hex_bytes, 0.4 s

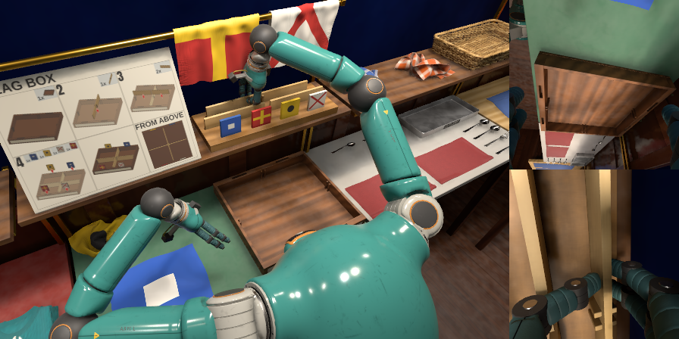R -8 581 879, -16 95 26, -43 -30 85, 0, tips 0 -1 141, 12 17 149, -12 17 149. L -122 771 533, 36 86 36, -65 -5 76, 126, tips 0 75 145, 12 -74 147, -12 -74 147. Base. Camera 1795, 1 71 70, 100 -2 0

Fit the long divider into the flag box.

7F780F7B9800800800FFF800800800800800800800800800800800800800800800000800800800800800800800800800800800800
